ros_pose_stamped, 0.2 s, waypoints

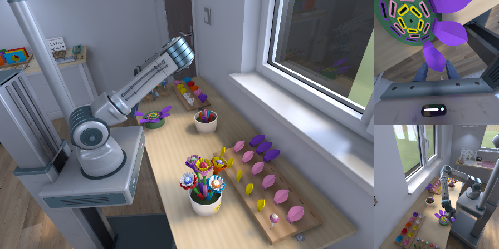R 83 415 65, -39 -7 -92, -9 -99 12, 45. Base. Camera 410 -601 704, -4 81 -59, 100 -1 -9
pose: {position: {x: 0.0832, y: 0.4148, z: 0.0646}, orientation: {x: 0.977, y: -0.055, z: -0.198, w: 0.049}}
gripper: {position: 0.0445}
base: {forward: 0.0000, left: 0.0000, turn_left: 0.000}

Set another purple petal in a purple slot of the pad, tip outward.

pose: {position: {x: 0.0833, y: 0.4144, z: 0.0652}, orientation: {x: 0.978, y: -0.056, z: -0.197, w: 0.049}}
gripper: {position: 0.0443}
base: {forward: -0.0003, left: 0.0000, turn_left: 0.000}
